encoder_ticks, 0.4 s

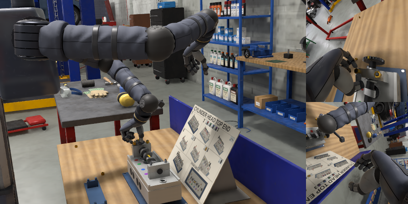R joints 84 26 -75 68 109 -70 -82, 640 -50 1234, 37 12 -92, -38 92 -4, 44, tips 15 17 124, 21 76 126, 4 76 125, -12 77 122, -27 78 110. L joints 66 13 -107 78 80 -100 -163, 413 114 926, 0 0 -100, 57 -82 0, 9, tips 18 -30 107, 18 -63 108, 7 -45 64, -10 -42 56, -22 -42 51. Torso joints 901. Base. Camera 53 -1274 1452, 30 92 -23, 95 -32 -5
3007,2338,1195,2821,3284,1253,1110,44,15,17,124,21,76,126,4,76,125,-12,77,122,-27,78,110,2795,2193,827,2939,2960,912,194,9,18,-30,107,18,-63,108,7,-45,64,-10,-42,56,-22,-42,51,901,0,0,2048

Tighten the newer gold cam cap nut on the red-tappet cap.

3007,2339,1194,2822,3284,1254,1111,44,15,16,124,21,77,126,4,77,125,-12,76,122,-27,79,110,2745,2252,952,2857,3107,967,472,8,17,-31,106,18,-63,108,6,-44,73,-10,-41,63,-21,-40,56,901,0,0,2048
